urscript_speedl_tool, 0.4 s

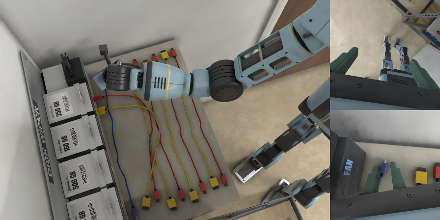R -210 989 517, -36 79 50, 79 -2 61, 24. L 472 645 -75, 0 100 0, -66 0 75, 110. Camera 1030, 0 93 36, 100 0 0

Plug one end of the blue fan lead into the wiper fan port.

speedl(in_tool([-0.007, -0.022, -0.007, -0.01, -0.08, 0.06]), a=5) # right
rq_move(200) # right
speedl(in_tool([0.000, 0.000, 0.000, 0.00, 0.00, 0.00]), a=5) # left
rq_move(0) # left
